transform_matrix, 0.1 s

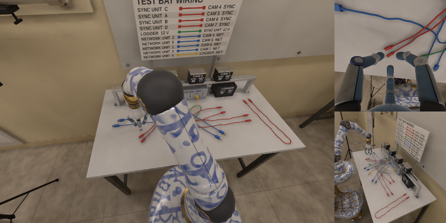R 460 229 901, -7 0 -100, -36 -93 3, 32, tips 0 -24 147, 21 12 147, -21 12 147. Base. Head -8 50. Camera 16 140 1524, 64 -9 -77, -14 -99 0
matrix: 0.931 -0.359 -0.074 0.460 -0.360 -0.933 0.001 0.229 -0.069 0.025 -0.997 0.901; gripper: 0.032; thumb: 0.000 -0.024 0.147; index: 0.021 0.012 0.147; middle: -0.021 0.012 0.147
base: 0.000 0.000 0.000
head: -0.140 0.872

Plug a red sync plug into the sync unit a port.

matrix: 0.807 -0.585 -0.079 0.453 -0.581 -0.811 0.069 0.223 -0.105 -0.010 -0.994 0.896; thumb: 0.000 -0.024 0.146; middle: -0.020 0.011 0.147
